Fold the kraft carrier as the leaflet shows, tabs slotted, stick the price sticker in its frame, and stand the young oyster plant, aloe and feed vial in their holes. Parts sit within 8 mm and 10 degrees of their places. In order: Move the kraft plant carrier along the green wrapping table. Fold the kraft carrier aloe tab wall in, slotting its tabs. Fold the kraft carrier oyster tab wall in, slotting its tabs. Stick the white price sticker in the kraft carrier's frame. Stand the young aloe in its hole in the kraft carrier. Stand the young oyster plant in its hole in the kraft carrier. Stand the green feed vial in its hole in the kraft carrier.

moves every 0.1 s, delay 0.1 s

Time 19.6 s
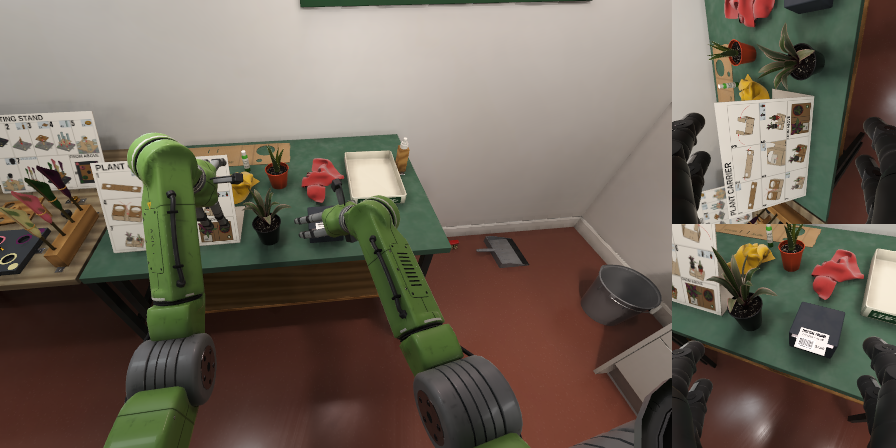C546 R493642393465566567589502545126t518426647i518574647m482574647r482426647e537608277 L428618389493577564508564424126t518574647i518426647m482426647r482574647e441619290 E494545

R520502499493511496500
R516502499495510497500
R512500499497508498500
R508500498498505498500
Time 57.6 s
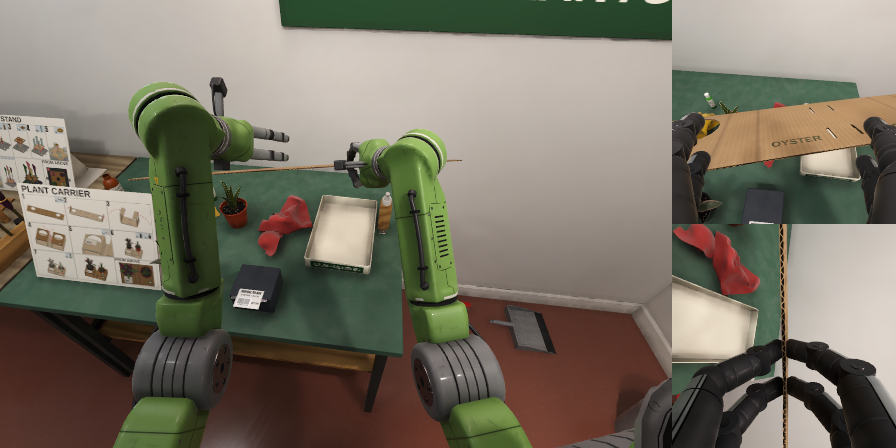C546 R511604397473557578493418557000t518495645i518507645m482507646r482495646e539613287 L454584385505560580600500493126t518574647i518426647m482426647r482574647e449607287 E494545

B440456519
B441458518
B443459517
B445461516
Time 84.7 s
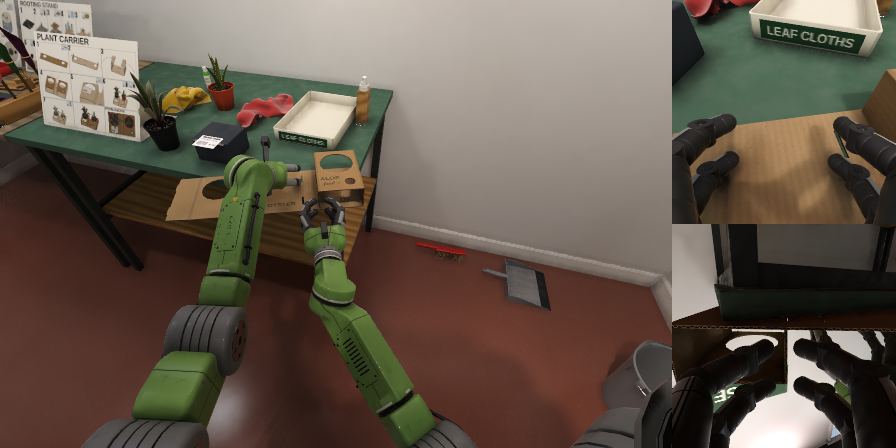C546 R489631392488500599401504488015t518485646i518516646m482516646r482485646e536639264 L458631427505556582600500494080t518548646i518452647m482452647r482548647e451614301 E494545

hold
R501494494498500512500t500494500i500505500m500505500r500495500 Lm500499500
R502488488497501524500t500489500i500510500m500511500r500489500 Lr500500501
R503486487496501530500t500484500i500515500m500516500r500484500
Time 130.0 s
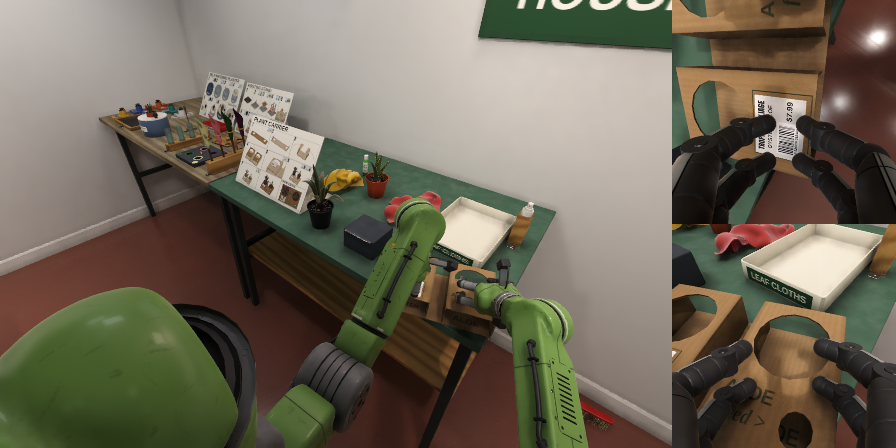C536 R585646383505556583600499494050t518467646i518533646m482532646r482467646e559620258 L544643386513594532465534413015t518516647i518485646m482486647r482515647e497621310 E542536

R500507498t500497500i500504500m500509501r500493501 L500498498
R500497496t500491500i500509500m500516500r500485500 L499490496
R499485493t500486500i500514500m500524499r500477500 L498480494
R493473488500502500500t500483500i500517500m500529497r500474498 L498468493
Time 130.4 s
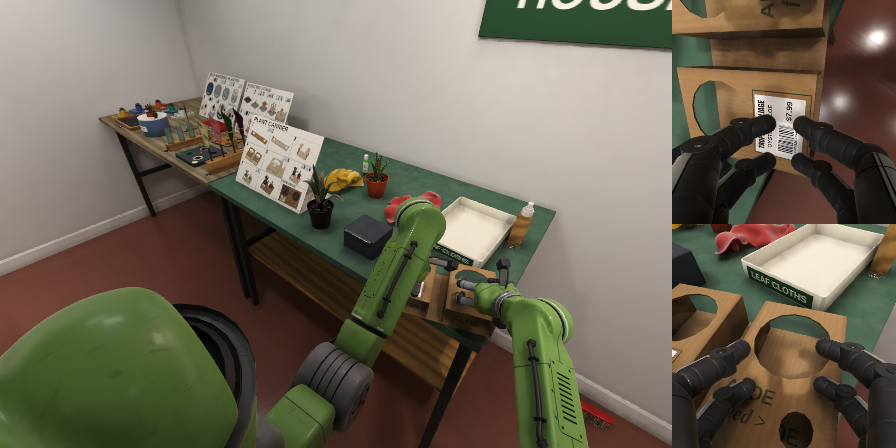C536 R585646382505557582600500494056t518463646i518536646m482537647r482463647e559620257 L544642385512594531465534413013t518515647i518485646m482486647r482515647e497620310 E542536

R484469482502503500500t500483500i500519500m500517499r500483499 L497459493
R471479475503506500500t500483500i500519500m500511500r500488500 L498454495
R464491472503507499500t500481500i500519500m500509502r500489501 L499453497
R464498474503507499500t500488500i500513500r500491501e479518474 L500452499
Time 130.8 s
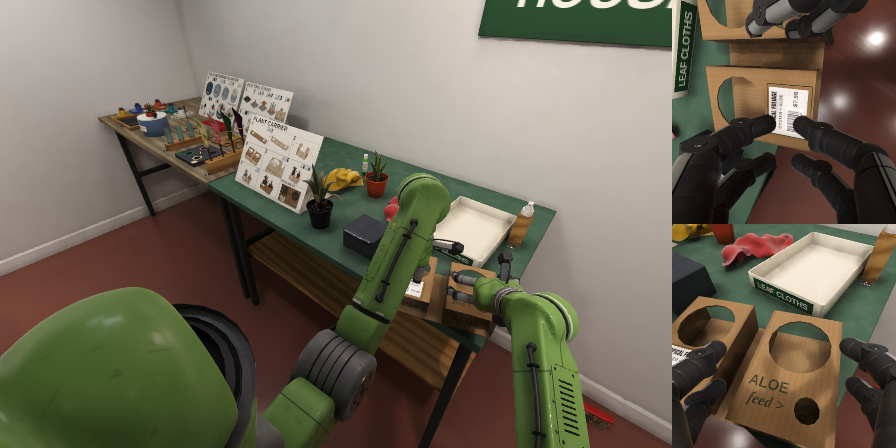C537 R579636376509555583599500490099t519442647i518557647m482563645r482438646e555621251 L543627383512594532465534413013t518515647i518485646m482486647r482515647e498611311 E542536

R472500480503506500500t500493500m500504501e484515480 L500453500
R485500488 L500454500
L501456499
L501462498
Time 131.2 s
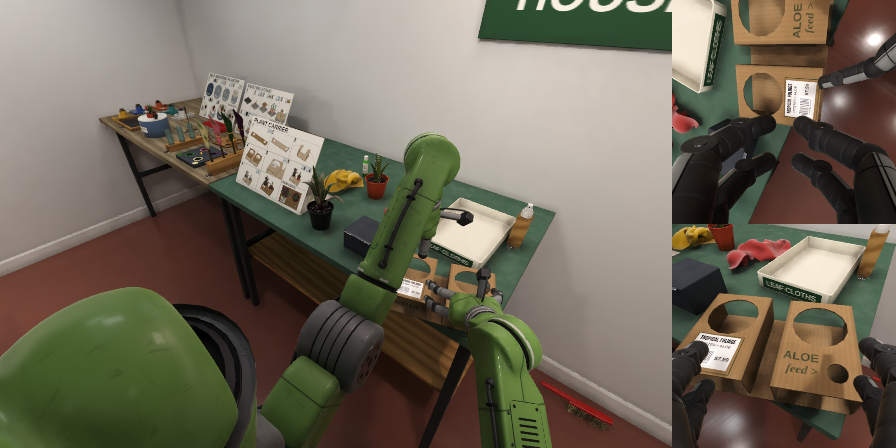C536 R568637368516552584598500482125t519429647i518570647m482570647r482429647e548628242 L543610384512594531465534413013t518515647i518485646m482486647r482515647e500597314 E542536

R500499499t500501500 L500471498
L499483498
hold
hold
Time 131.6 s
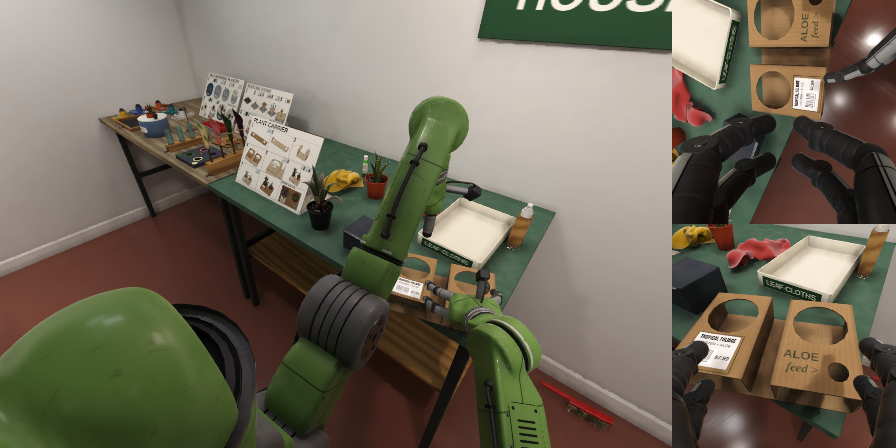C537 R568637368516552584598500482125t519430647i518570647m482570647r482429647e548628242 L543598384512594531465534413013t518515647i518485646m482486647r482515647e500587314 E542536

hold
hold
B502503500
B506508500
B511515500
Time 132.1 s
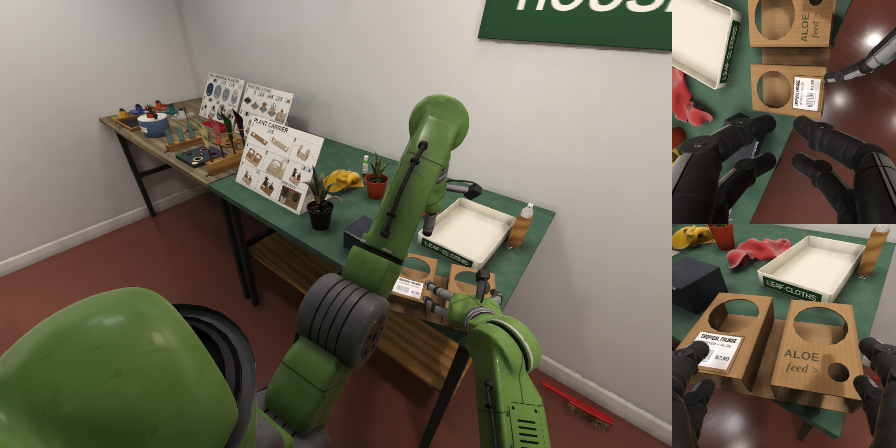C536 R568637368516552584598500482125t519430647i518570647m482570647r482429647e548628243 L543597384512594531465534413013t518515647i518485646m482486647r482515647e500586315 E542536

B516522500
B520528499
B524533499
B528538499
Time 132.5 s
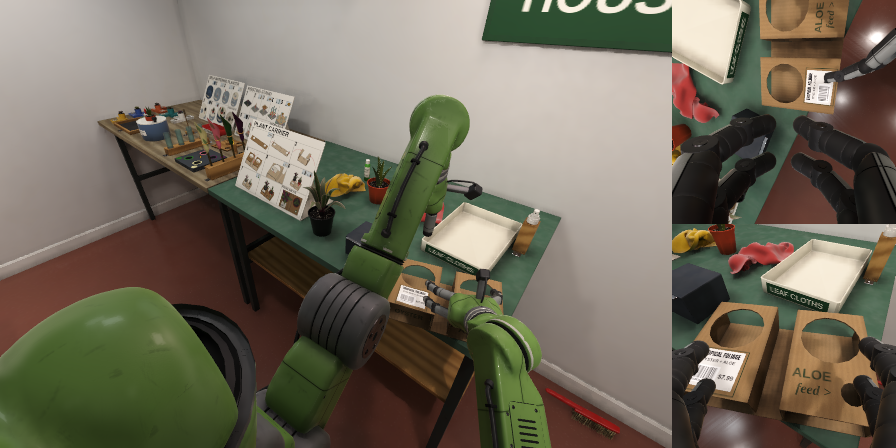C536 R568637368515552584598500482125t519430647i518570647m482570647r482429647e548628244 L543597384512594532465534413013t518515647i518485646m482486647r482515647e500587315 E542536

B532543499
B535548499
B537552499
B540555499
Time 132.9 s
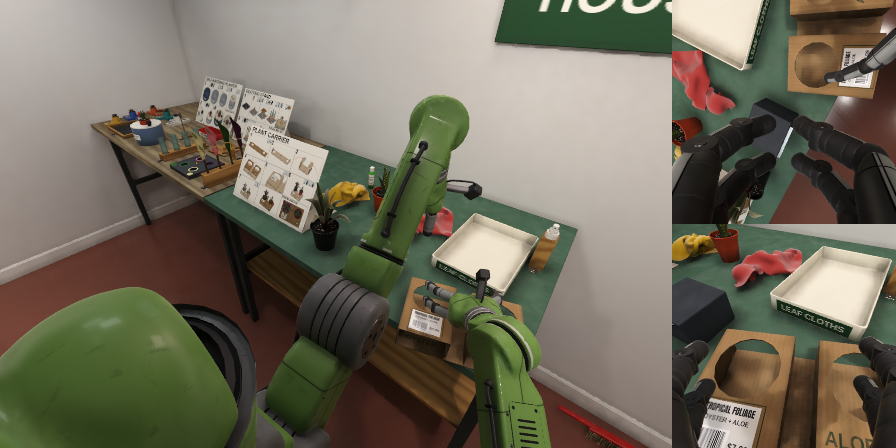C536 R568637368516552584598500482125t519430647i518570647m482570647r482429647e548628243 L543597384512594532465534413013t518515647i518485646m482486647r482515647e500587315 E542536

B542557499
B544559499
B544561499
B545562499
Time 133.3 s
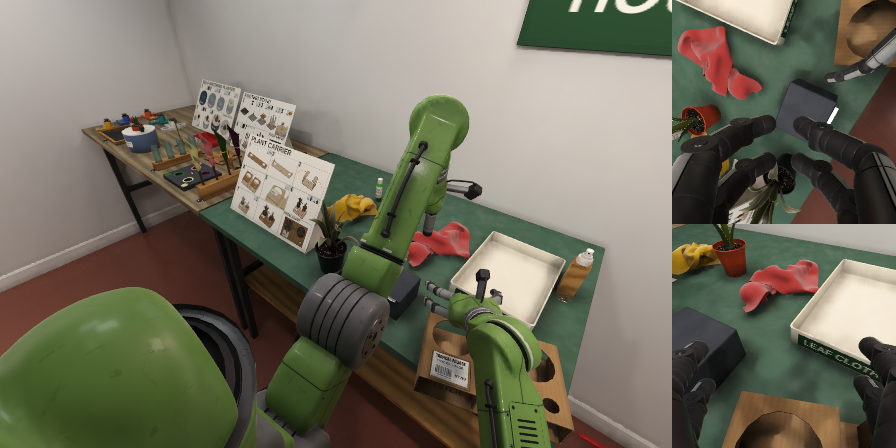C536 R568637368516552584598500482125t519430647i518570647m482570647r482429647e548628242 L543598384512594531465534413013t518515647i518485646m482486647r482515647e500586314 E542536

B545562499
B545561499
B543559499
B542557499
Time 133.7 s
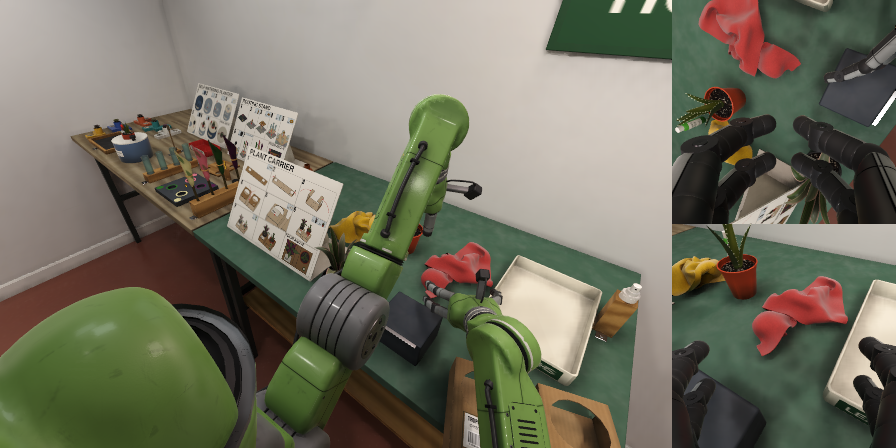C537 R568637368516552584598500482125t519430647i518570647m482570647r482429647e548628242 L543598383512594531465534413013t518515647i518485646m482486647r482515647e500586314 E542536

B540554499
R500498497 B538552499
B534548499
B531543499
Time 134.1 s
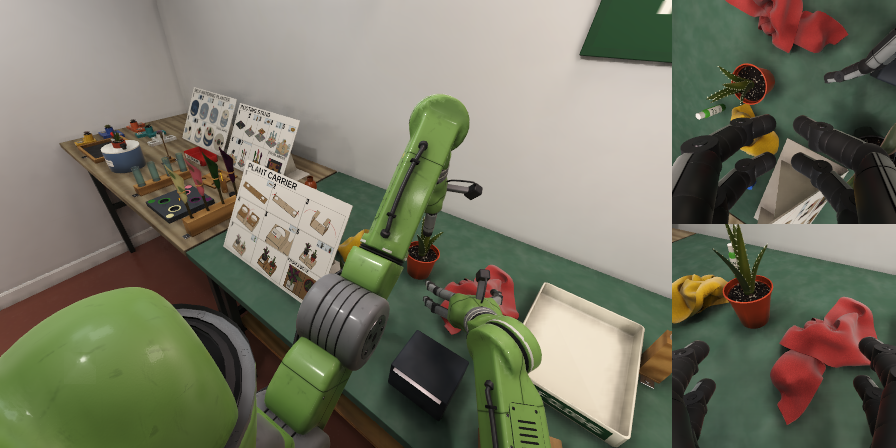C537 R568637367516552584598500482125t519430647i518570647m482570647r482429647e548628242 L543598383512594531465534413013t518515647i518485646m482486647r482515647e500586313 E542536

B528538500
B524533500
B519527499
B515521499
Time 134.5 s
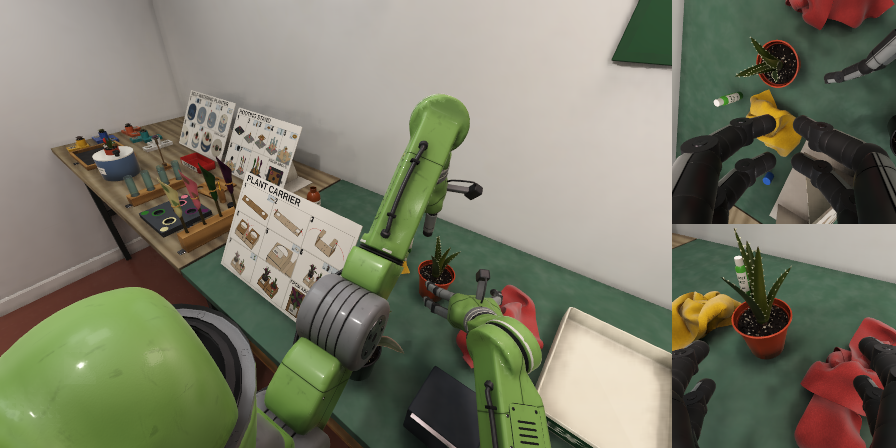C537 R568637367516552584598500482125t519430647i518570647m482570647r482429647e548628241 L543598383512594531465534412013t518515647i518485646m482486647r482515647e501586313 E542536

B511514500
B506508500
hold
hold
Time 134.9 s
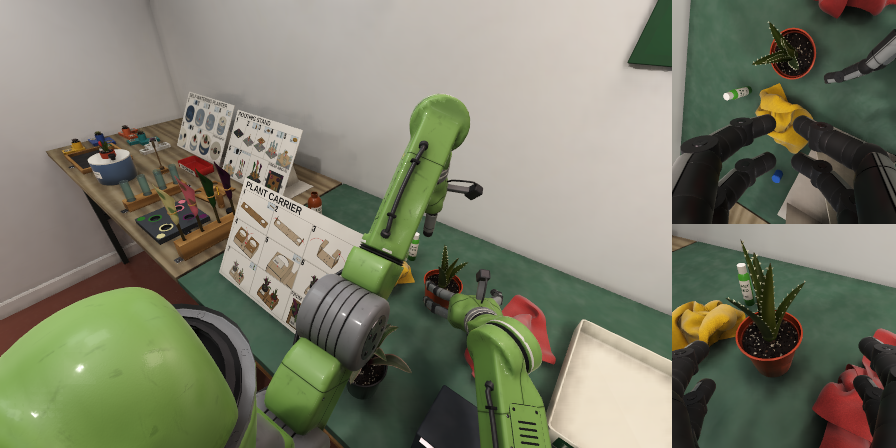C537 R568637367516552584598500482125t519430647i518570647m482570647r482429647e548628241 L543598383512594531465534412013t518515647i518485646m482486647r482515647e501586313 E542536

hold
hold
hold
R493501501
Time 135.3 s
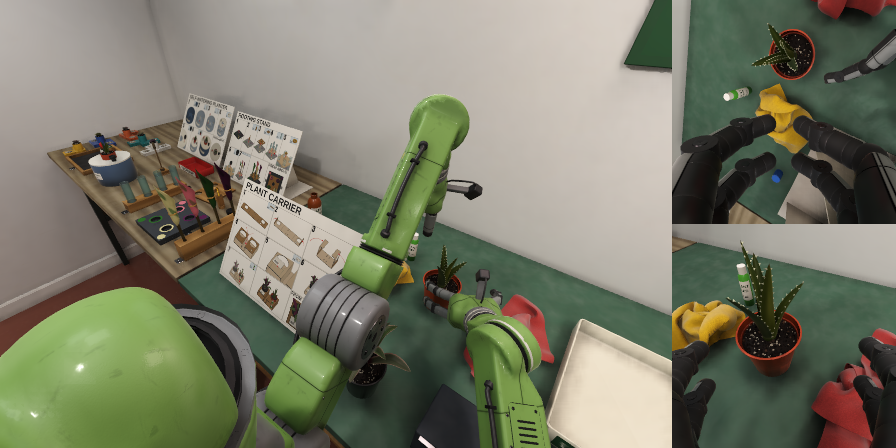C536 R568637368516552584598500482125t519430647i518570647m482570647r482429647e548628243 L543597384512594532465534413013t518515647i518485646m482486647r482515647e500586315 E542536

R487501500501500500500
R484500499502501500500
R485500499
R490500499502500500500
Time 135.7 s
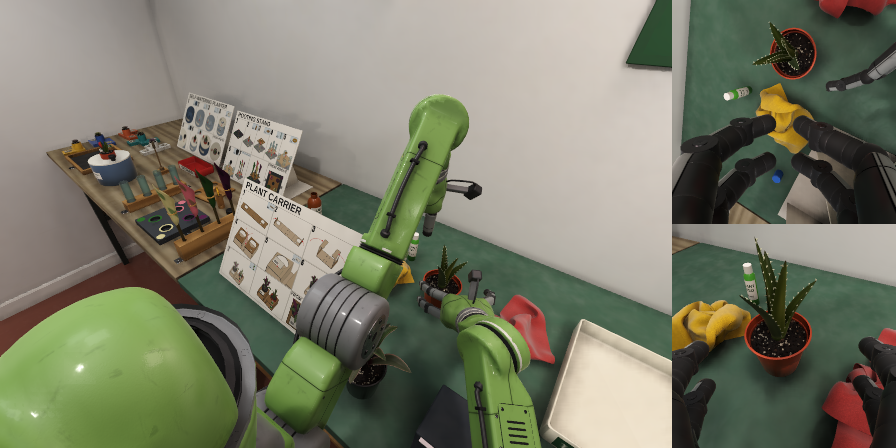C537 R564637368516551584598500481125t519430647i518570647m482570647r482429647e546629242 L543598383512594531465534413013t518515647i518485646m482486647r482515647e500586314 E542536

hold
hold
hold
hold
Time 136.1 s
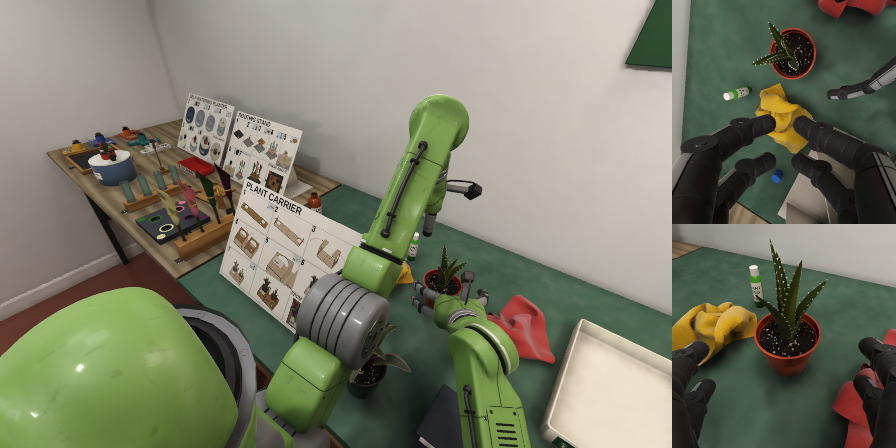C537 R561637368516550585598500481125t519430647i518570647m482570647r482429647e546629241 L543598384512594531465534413013t518515647i518485646m482486647r482515647e500586314 E542536

hold
R500499497
L500499498
hold
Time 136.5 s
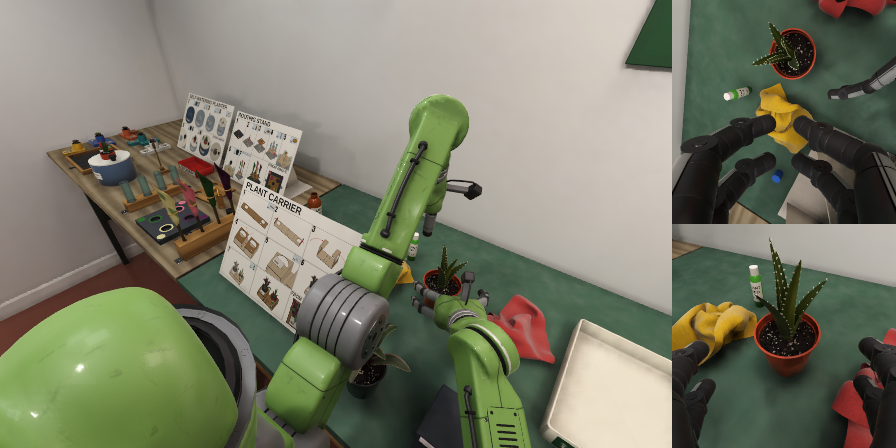C537 R561637368516550585598500481125t519430647i518570647m482570647r482429647e546629241 L543598384512594531465534413013t518515647i518485646m482486647r482515647e500586314 E542536

hold
R503505510t500505500i500495500m500495500r500505500
R506511521
R509516530499500499500i500495500
R510517532t500502500i500497500m500497500r500504500
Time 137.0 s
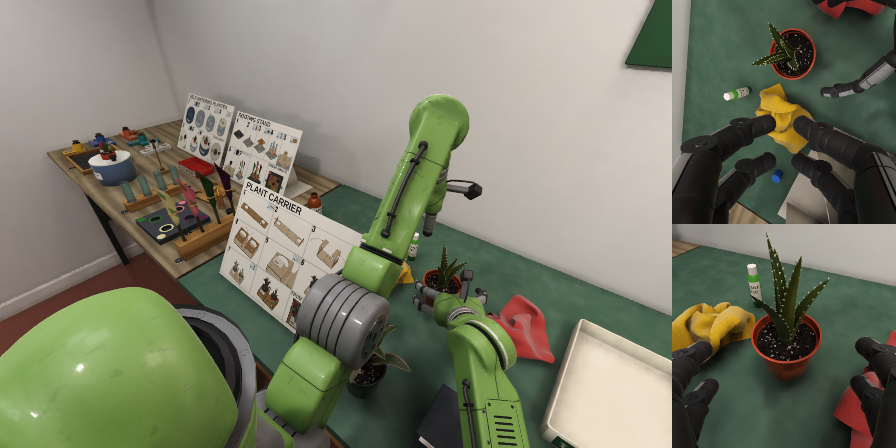C536 R562640373516550585598500481117t519434647i518566647m482566647r482433647e546629245 L543597384512594532465534413013t518515647i518485646m482486647r482515647e500587314 E542536

R509514531t500502500
R507509528t500500501i500496501m500496501r500504501
R506505524501500500500t500511502i500480502m500480502r500519502
R504503519t500501500i500498500m500498500r500502500
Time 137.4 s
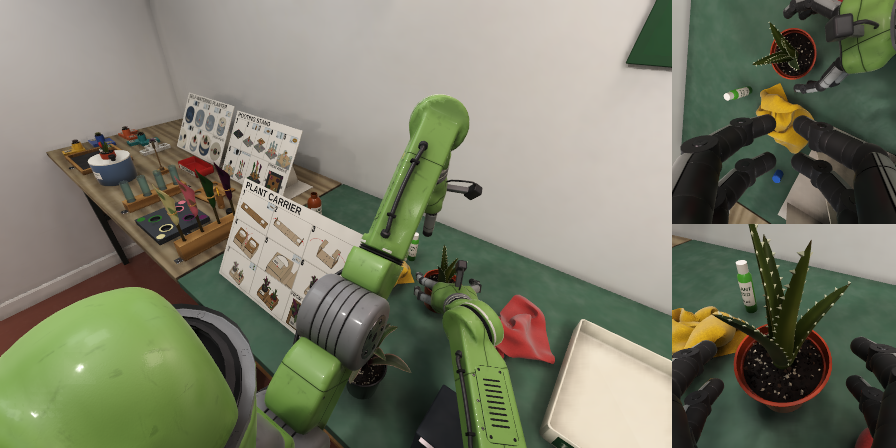C537 R566646385517551584598499481111t519436647i518563647m482563647r482437647e548624256 L543598383512594531465534413013t518515647i518485646m482486647r482515647e500586314 E542536

R503501511t500510500i500487501m500487501r500514501
Rt500495498i500510498m500510498r500490498
hold
Rr500489498
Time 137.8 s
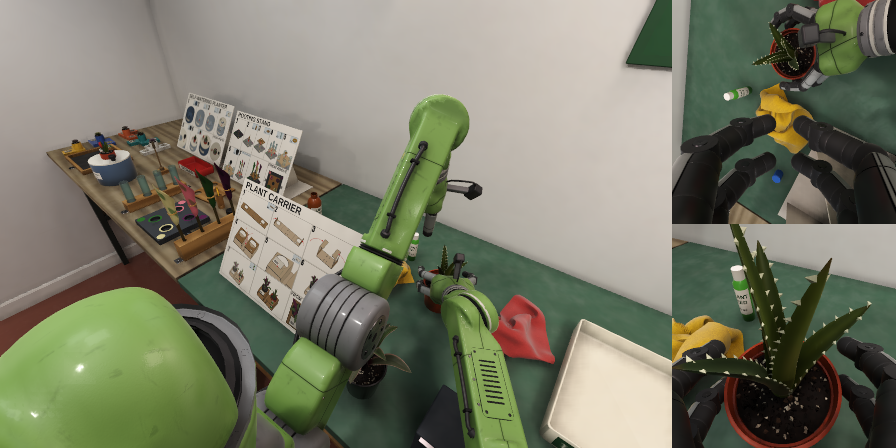C537 R567647391516551585598500481093t519443648i518552648m482553648r482447648e549621261 L543598383512594531465534413013t518515647i518485646m482486647r482515647e500586314 E542536

Ri500505499r500495499
hold
hold
Rt500506500i500498500m500498500r500502500 Lt500502500i500498500m500497500r500502500
Rt500512500i500492500m500492500r500508500 Lt500508500i500492500m500492500r500508500
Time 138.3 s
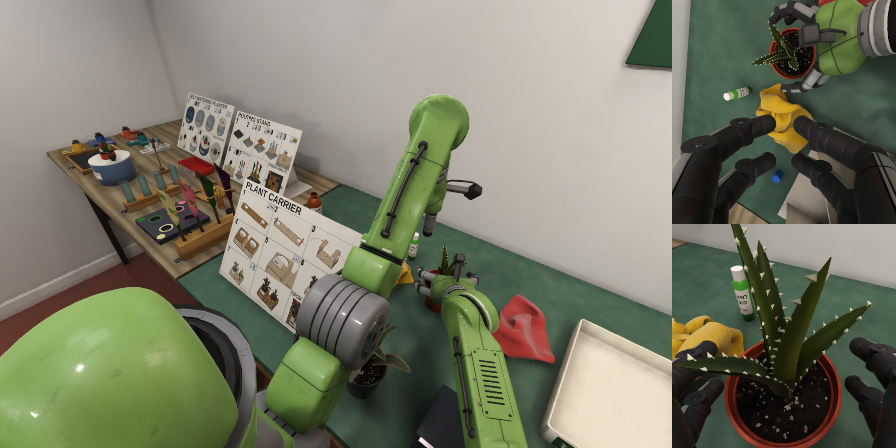C537 R567647391516550585598500481109t519437646i518563647m482562647r482437647e549621261 L543598383512594531465534413013t518515647i518485646m482486647r482515647e500586314 E542536

Rt500514500i500488500m500488500r500512500 Lt500513500i500487500m500487500r500513500
Rt500508500i500488500m500488500r500512500 Lt500516500i500483500m500483500r500517500
Rt500504500i500490500m500490500r500511500 Lt500517500i500482500m500482500r500519500
Rt500502500i500495500m500495500r500501500 Lt500518500i500481500m500481500r500519500
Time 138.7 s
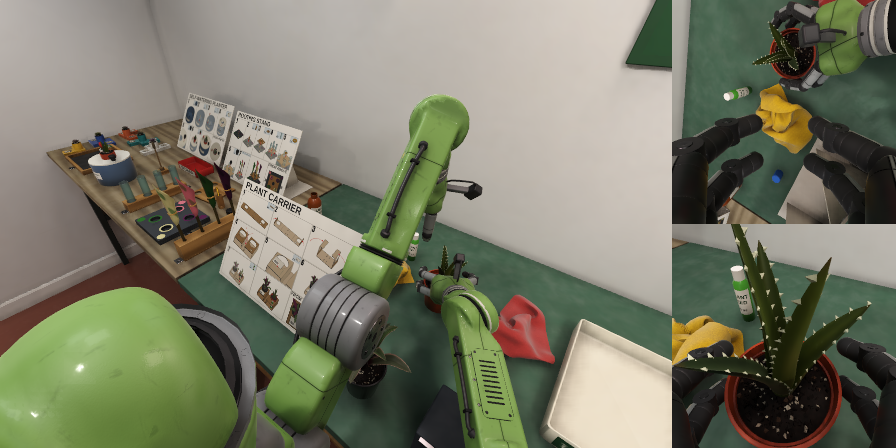C537 R567647391516550585598500481084t519451647i518551646m482551647r482448646e549621261 L543598383512594531465534413042t518530647i518471647m482471647r482529647e500586314 E542536

Rt500503500i500496500m500500501 Lt500518500i500481500m500481500r500519500
Rt500500501i500489500m500487500r500513500 Lt500518500i500481500m500481500r500519500
Rt500513500i500470496m500468496r500533497 Lt500518500i500481500m500481500r500519500
Rt500527496i500454487m500450487r500552488 Lt500515500i500481500m500481499r500519499
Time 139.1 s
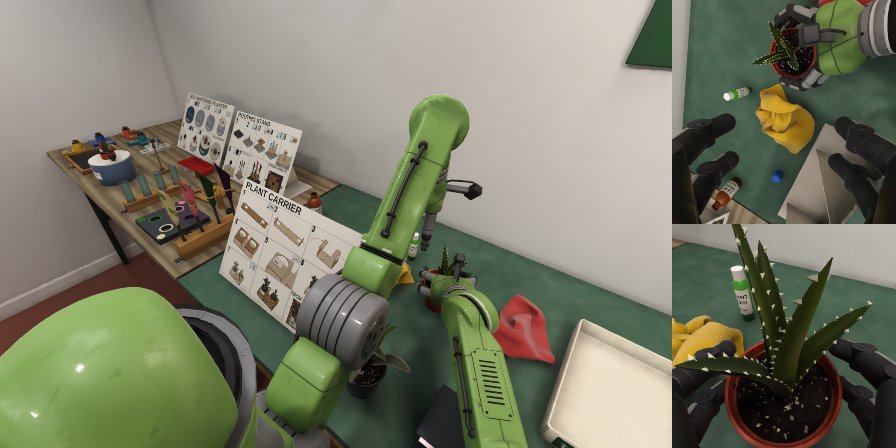C537 R567647391516550585598500481073t519453647i518542647m482549647r482449646e549621261 L543598383512594531465534413087t518552647i518449647m482449647r482552647e500586314 E542536

Rt500528495i500460486m500448485r500553486 Lt500515499i500484499m500484499r500516499
Rt500490500i500525503m500497500r500505500
Ri500542507r500506500 Lt500506500i500495500m500495500
Ri500549505m500497500r500507500 Li500498500
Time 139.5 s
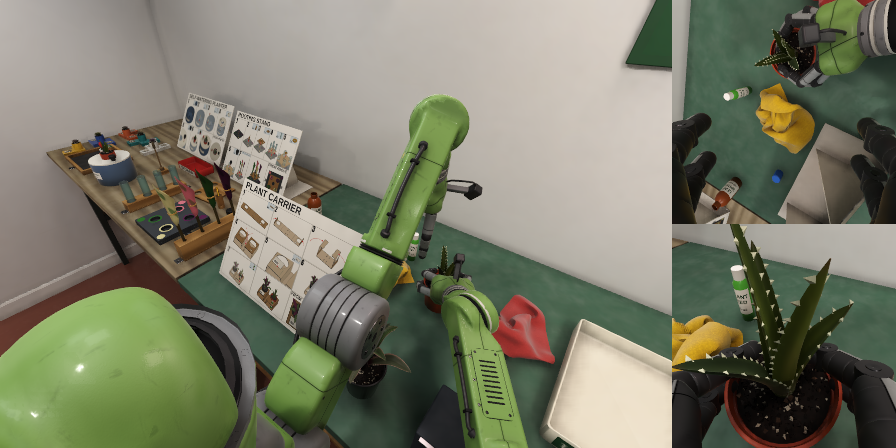C537 R567647391516551585598500481037t518468646i518521644m482549647r482450647e549621261 L543598383512594531465534413122t518569646i518431646m482431646r482570647e500586314 E542536

Ri500519500m500494500r500508500
Rt500498500i500501500m500493500r500509500
R500498499i500493500m500492500r500510500
R500492499i500494501m500491500r500511500
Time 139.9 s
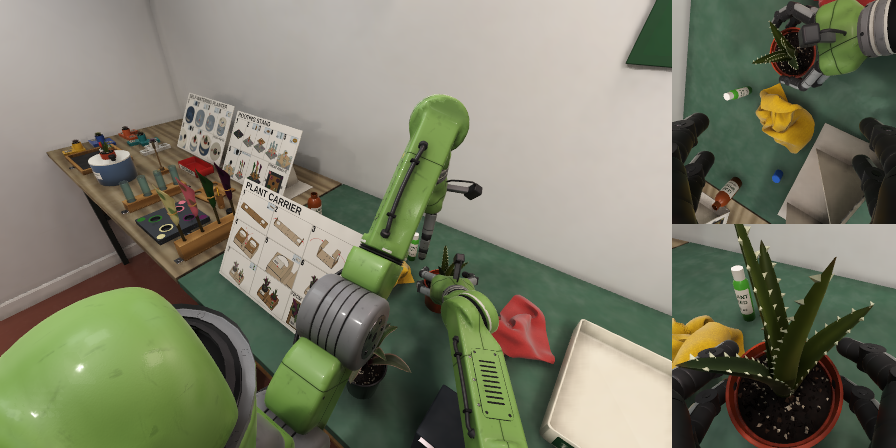C537 R567647391516550585598500481079t518455647i518550646m482550646r482450646e549621261 L543598383512594531465534413125t518571647i518430647m482429647r482571646e500586314 E542536

R499483498m500490500r500512500
R499472498501500501500i500498500r500512500
R501465496501501501500m500489500r500513500
R508465488501503500500m500488500r500514499
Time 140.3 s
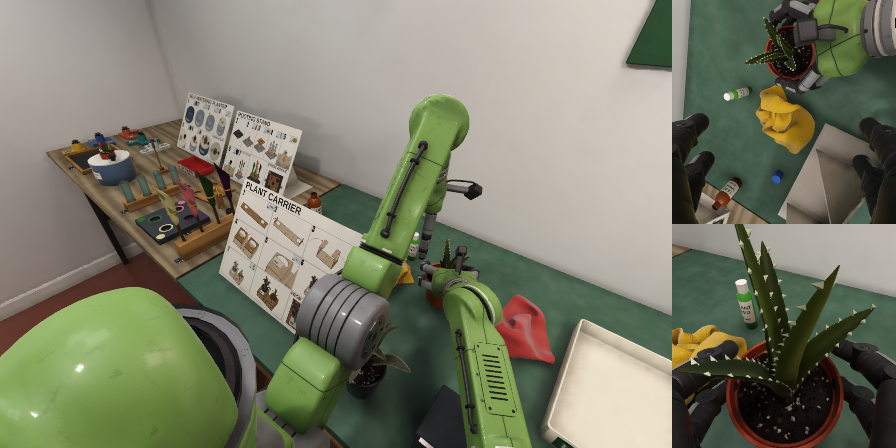C537 R567640391516550585598500481075t518455647i518546647m482550646r482450646e548620261 L543598383512594531465534413125t518571647i518430647m482429647r482571646e500586314 E542536

R515468478500505500500m500487500r500515499
R523475469500507500500m500486500
R527479465500508500500m500485499r500516499
R529483462500509500500m500484499
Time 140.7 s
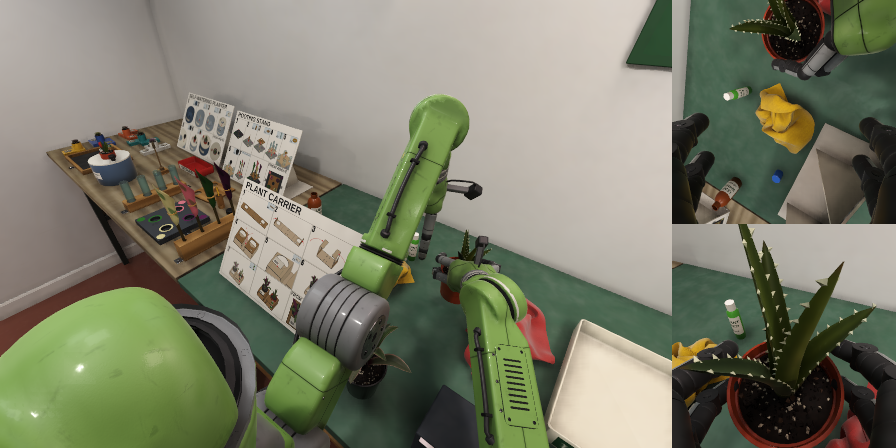C537 R574629382523550584597500474074t518455647i518545646m482550646r482451646e549619257 L543598383512594531465534413125t518571647i518430647m482430647r482571646e500586314 E542536

R529483462500509500500m500483499r500517499
R529484462500510500500m500482499
R529484462500510500500r500518499
R529484462499510500500m500481499r500519499
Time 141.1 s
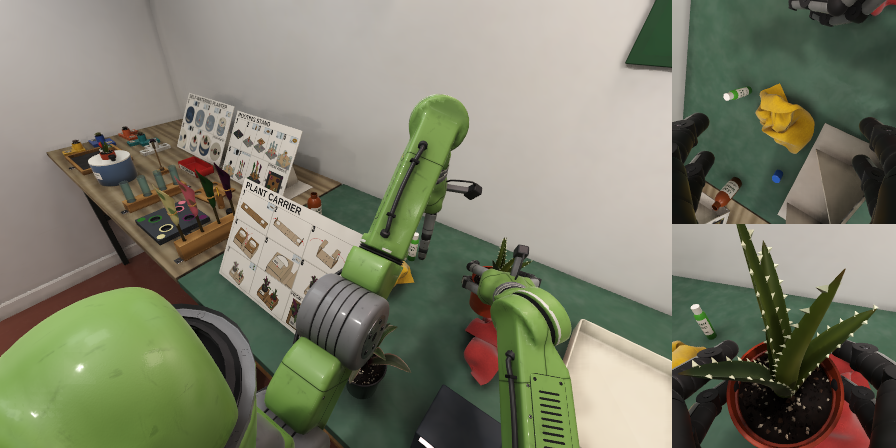C537 R586622367533549580592501462074t518455647i518545646m482550646r482451646e551622248 L543598383512594531465534413125t518571647i518430647m482430647r482571646e500586314 E542536

R529484461499509500500m500480499
R530484461500509500500m500479499r500520499
R530484461500510500500m500478499r500521499
R529484462499510500500
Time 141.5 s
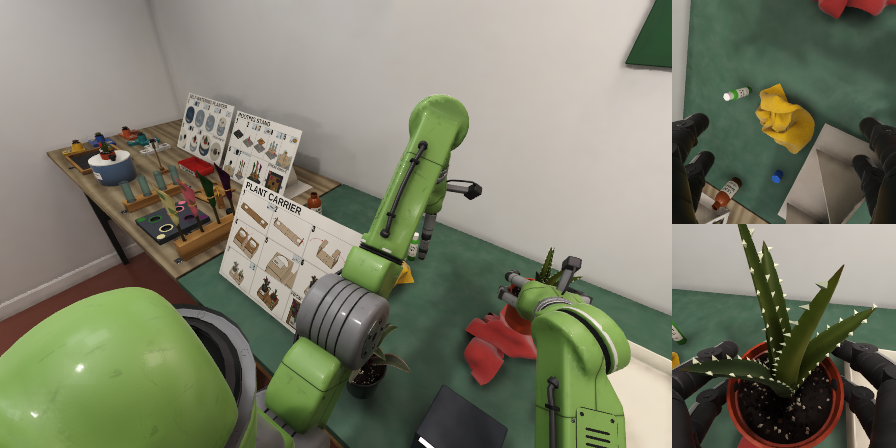C537 R598616352542550576587501451074t518455647i518545646m482550646r482451646e553623240 L543598383512594531465534413125t518571647i518430647m482430647r482571646e500586314 E542536

R528484463499509500500m500477498r500522498
R524487468500508500500m500476498r500523498
R519490475500506499500
R511494485500504499500m500475498r500524498
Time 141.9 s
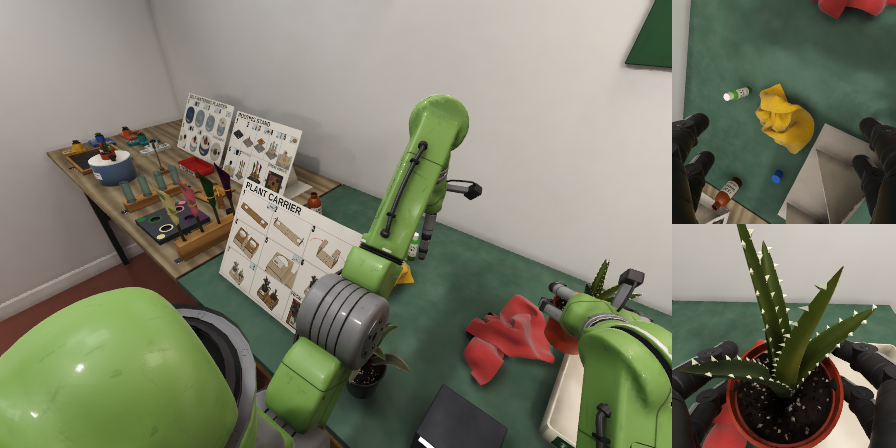C536 R609610338551550570581501441074t518455647i518545646m482549646r482451646e554622235 L543598383512594531465534413125t518571647i518430647m482430647r482571646e500586314 E542536

Rm500474498r500525498
R500498498
Rm500473497r500526497
Rr500527497
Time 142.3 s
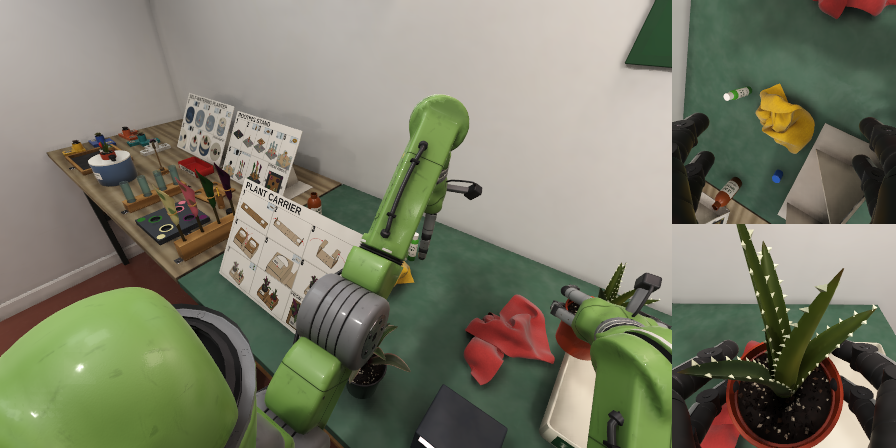C537 R611610336553550569579500439074t518455647i518545646m482549646r482451646e554622233 L543598383512594531465534413125t518571647i518430647m482430647r482571646e500586314 E542536

Rm500472497
Rm500471497r500528497
Rr500529497 L499499498
Rm500470497
Rm500470496r500530496 L499499498
Rm500469496
Rr500531496
Rm500468496r500532496 B498500500
Rm500467495 B491500500
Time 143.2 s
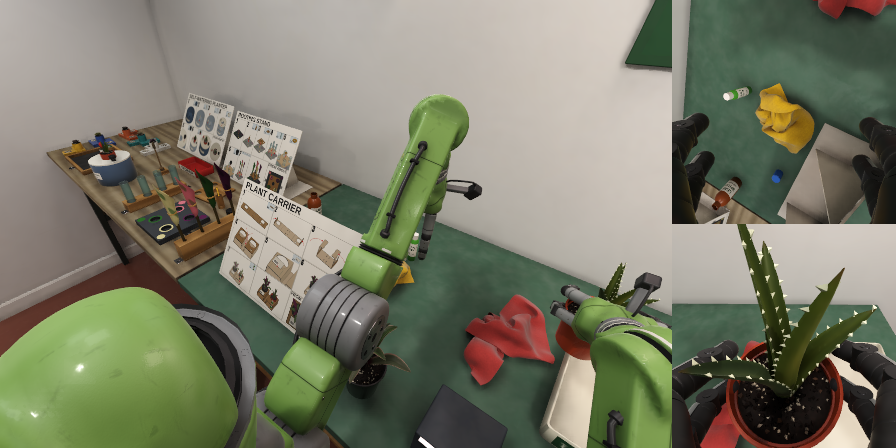C537 R611610336553550569579500439074t518455647i518545646m482549646r482451646e554622234 L543598383512594531465534413125t518571647i518430647m482430647r482571646e500586314 E542536

Rr500533496 B481500500
R498497496500500500500m500466495r500534495 B470499500
B459499500
Rm500465495r500535495 B449499501
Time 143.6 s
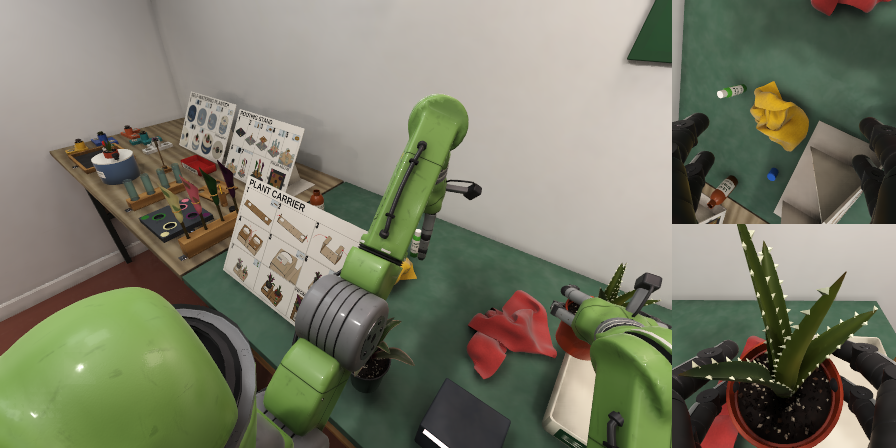C537 R610610335553550569579500439074t518455647i518545646m482549646r482451646e553622232 L542598382512594531465533412125t518571647i518430647m482429647r482571646e498586312 E542536

Rm500465494 B442500501
Rm500464494r500536494 B436499500
B432499500
Rm500463494r500537494 B429499500
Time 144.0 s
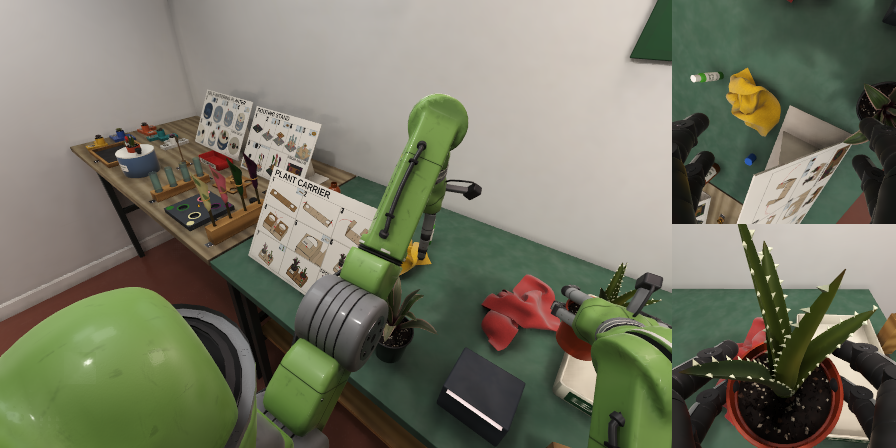C537 R610609335553550569579500439074t518455647i518545646m482549646r482451646e554622233 L542597383512594531465534413125t518571647i518430647m482429647r482571646e500586314 E542536

B429499501
Rm500462493r500538494 B430499501
Rm500461493 B433499501
R500500500r500539493 B437499500
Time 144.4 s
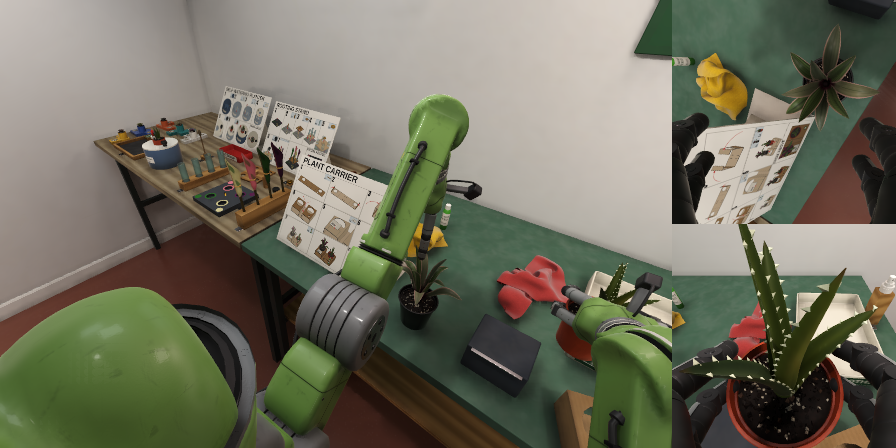C536 R611609336553550569579500439074t518455647i518545646m482549646r482451646e554622234 L543597383512594532465534413125t518571647i518430647m482429647r482571646e500586314 E542536

Rm500460492 B443499500
Rr500540493 B451500500
B460500500
Rm500459492r500541492 B471500500
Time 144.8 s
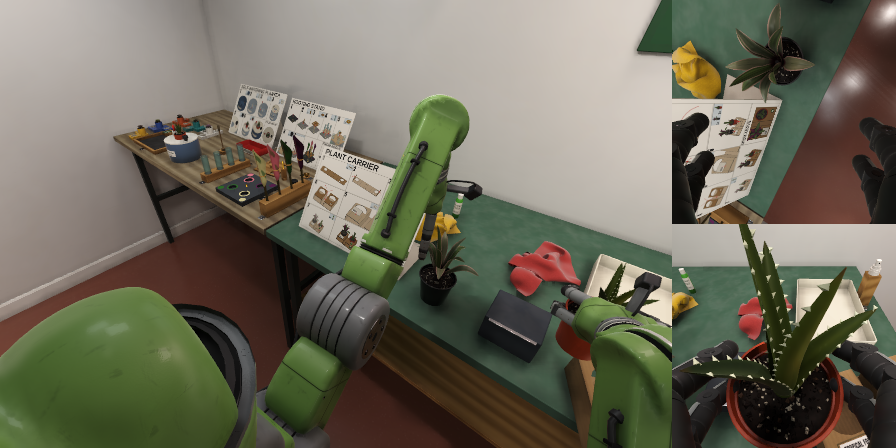C536 R611609336553550569579500439074t518455647i518545646m482549646r482451646e555622235 L543597384512594532465534413125t518571647i518430647m482430647r482571646e501587315 E542536

B482499500
Rm500458492r500542492
hold
hold
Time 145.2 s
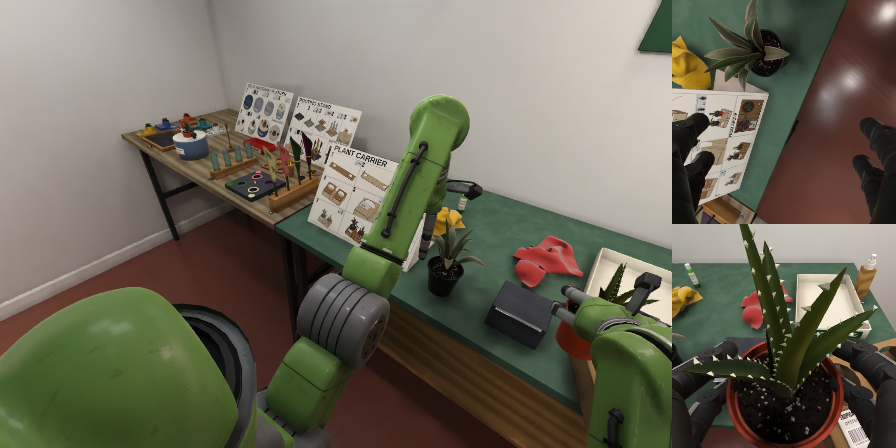C536 R611609336553550569579500439074t518455647i518545646m482549646r482451646e556622235 L543597384513594532465534413125t518571647i518430647m482430647r482571646e501587315 E542536

hold
hold
hold
hold
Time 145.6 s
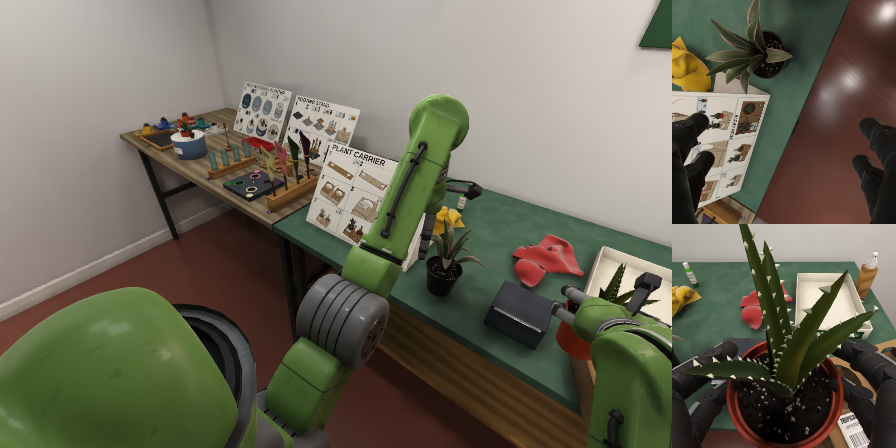C537 R611610336553550569579500439074t518455647i518545646m482549646r482452646e554622233 L542598383512594531465534413125t518571647i518430647m482430647r482571646e499586313 E542536

hold
hold
hold
L502508497502494492500
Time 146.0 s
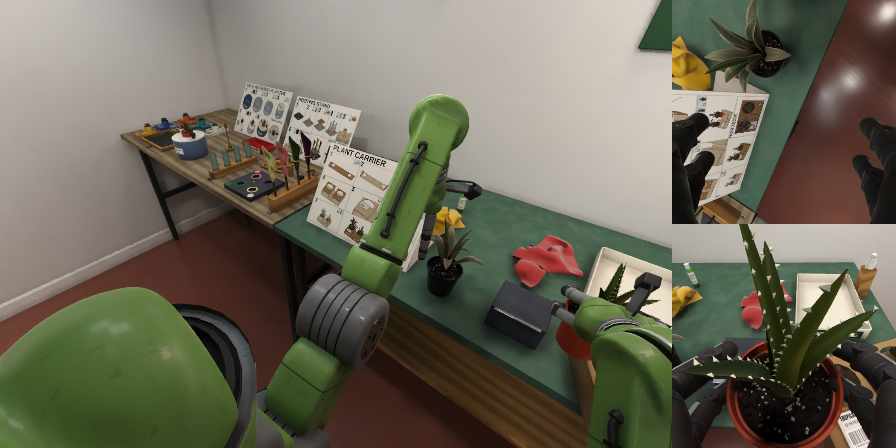C536 R611610336553550569579500439074t518455647i518545646m482549646r482452646e554622234 L543598383512594531465534413125t518571647i518430647m482430647r482571646e500586314 E542536

L505517495503488483500
L506524494504484478500
L507524495504484477500
L508525495504483477500
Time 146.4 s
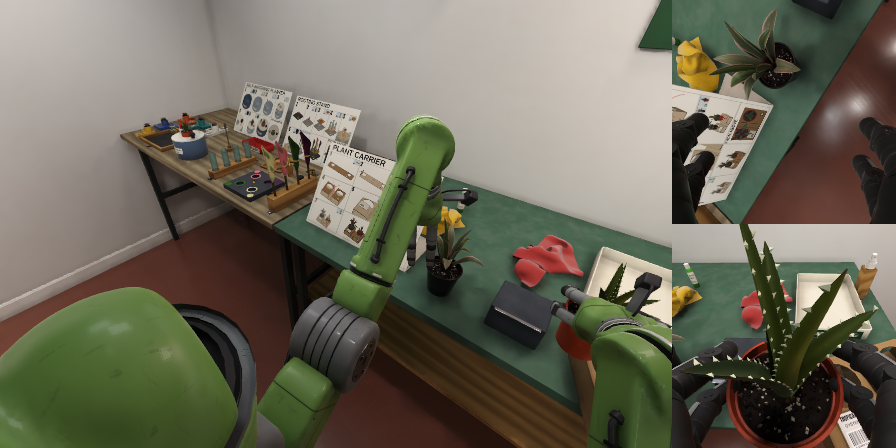C537 R611610336553550569579500439074t518455647i518545646m482549646r482452646e554622234 L545603382525589537485542410125t518571647i518429647m482430647r482571646e497598311 E542536

L509525495504483477500
L509525495505484478500
L508525495505484478500
L508525494505484477500
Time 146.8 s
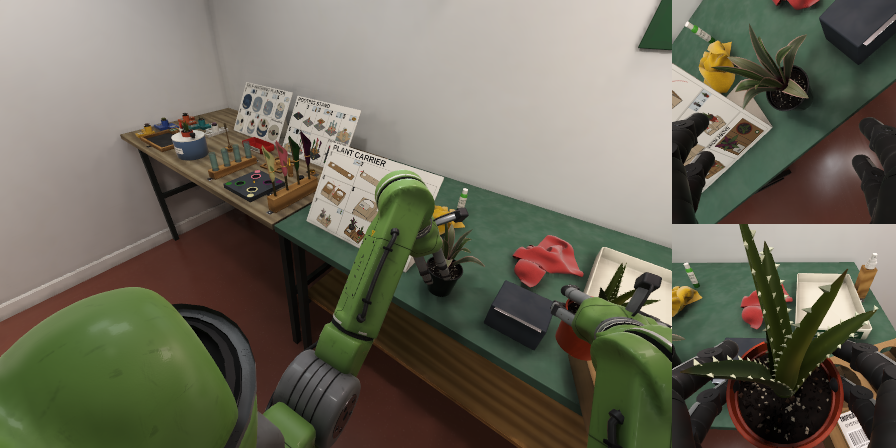C537 R611610336553550569579500439074t518455647i518545646m482549646r482452646e554622234 L549614381541576550521546414125t518571647i518429647m482430647r482571646e490617302 E542536

L509526494504483477500
L509526495504483477500
L510525495505484477500
L510525495505484477500
